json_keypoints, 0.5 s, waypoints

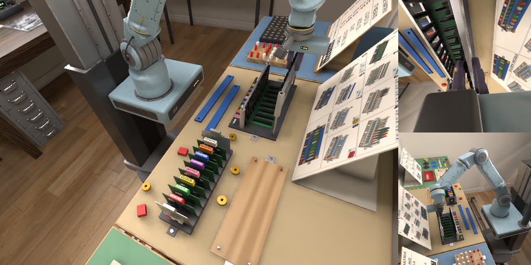R 566 65 169, -1 0 -100, 100 -1 -1, 13. Base. Camera 629 -546 567, -37 53 -76, 88 46 -11
{"arm": {"points": [567.0, 64.2, 289.0, 549.8, 64.8, 169.1, 582.5, 64.4, 168.9]}, "base": [0.0, 0.0, 0.000]}

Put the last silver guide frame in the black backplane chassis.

{"arm": {"points": [566.8, 64.2, 255.2, 555.9, 64.7, 135.3, 575.9, 64.4, 135.2]}}
